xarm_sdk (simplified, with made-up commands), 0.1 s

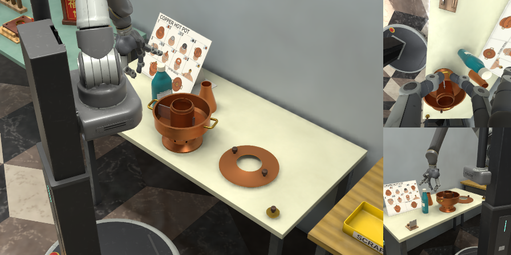R 282 365 263, 15 -5 -99, 84 54 10, 12, tips 0 -18 176, 30 124 157, 0 16 178, -30 123 159. Base. Camera -274 -1460 1546, 31 71 -64, 92 -40 0
arm.set_servo_cartesian([282.5, 365.3, 262.9, 174.0, 7.2, 122.0])
arm.set_gripper_position(64)
arm.move_thumb(0.0, -18.5, 175.5)
arm.move_index(30.3, 124.3, 157.4)
arm.move_middle(0.0, 16.4, 177.9)
arm.move_ring(-30.3, 122.6, 158.9)
base.move(0.0, 0.0, 0.0)

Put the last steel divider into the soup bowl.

arm.set_servo_cartesian([254.8, 407.8, 245.8, 174.4, -1.8, 119.5])
arm.move_thumb(0.0, -18.7, 175.5)
arm.move_index(30.3, 124.6, 157.1)
arm.move_middle(0.0, 15.9, 178.2)
arm.move_ring(-30.3, 125.1, 156.5)
base.move(-0.1, 0.0, 0.0)
